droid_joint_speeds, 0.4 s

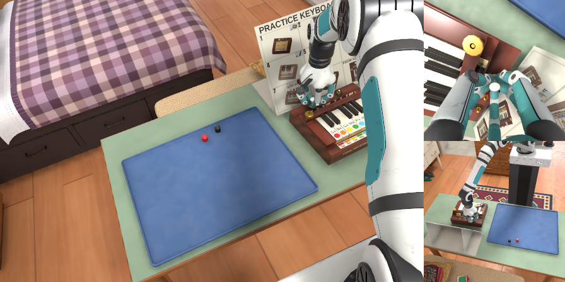R joints 26 63 67 0 49 0, 660 -290 76, 0 0 -100, 90 -43 0, 13, tips 0 -15 145, 15 -5 146, 9 12 145, -8 11 146, -13 -5 146. Torso joints 765. Base. Camera 46 195 826, 63 -14 -77, -36 -92 -13

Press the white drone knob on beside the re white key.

[0.00, 0.04, -0.02, 0.00, -0.01, 0.00, 1.00, 0.000, 0.000, 0.000, 0.000, -0.003, 0.000, 0.000, 0.000, 0.000, 0.001, -0.004, -0.002, 0.000, 0.003, 0.001, -0.001, 0.000, 0.000, 0.000]
